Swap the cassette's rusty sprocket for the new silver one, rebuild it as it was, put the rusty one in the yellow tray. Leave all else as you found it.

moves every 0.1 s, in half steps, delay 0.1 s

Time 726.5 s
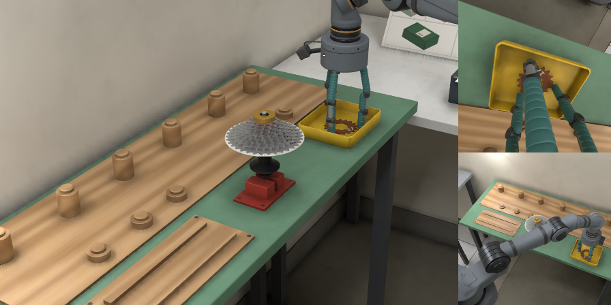C528 R560690634500600500544500410072e578596581

hold
hold
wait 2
R500500500500500500510
R500500500500500500508
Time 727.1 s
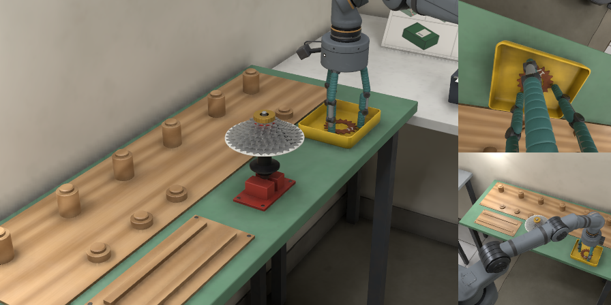C528 R560690634500600500544500410072e578596581

hold
hold
hold
hold
R500492500
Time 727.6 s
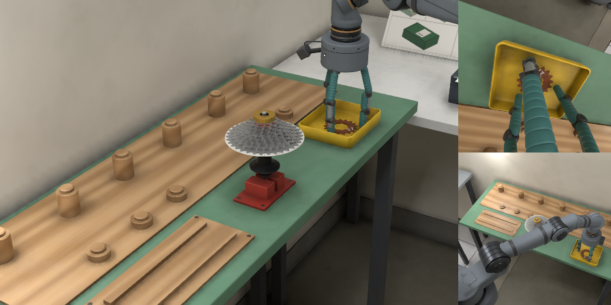C528 R560690634500600500544500410080e578596581

R500480500
R500464500
R499448498
R502430496
